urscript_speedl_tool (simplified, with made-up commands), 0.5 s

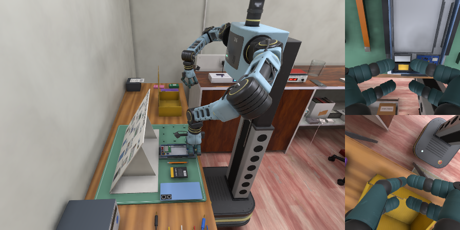R 131 536 1212, 12 99 8, 55 0 -84, 0, tips 1 0 133, 19 13 106, -19 13 105, -19 -12 105. L 108 650 676, -1 100 0, -7 0 100, 19, tips 19 18 109, 19 -18 109, -19 -17 108, -19 17 108. Base. Camera 676, 1 54 84, 100 -2 0

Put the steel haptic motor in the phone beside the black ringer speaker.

right: speedl(in_tool([0.000, 0.000, 0.000, 0.00, 0.00, 0.00]), a=5)
right: rq_move(255)
right: set_thumb([0.000, 0.000, 0.000])
right: set_index([0.000, 0.000, 0.000])
right: set_middle([0.000, 0.000, 0.000])
right: set_ring([0.000, 0.000, 0.000])
left: speedl(in_tool([0.001, 0.002, -0.017, 0.00, 0.00, 0.00]), a=5)
left: rq_move(210)
left: set_thumb([0.000, 0.000, 0.000])
left: set_index([0.000, 0.000, 0.000])
left: set_middle([0.000, 0.000, 0.000])
left: set_ring([0.000, 0.000, 0.000])
set_base([0.000, 0.000, 0.000])
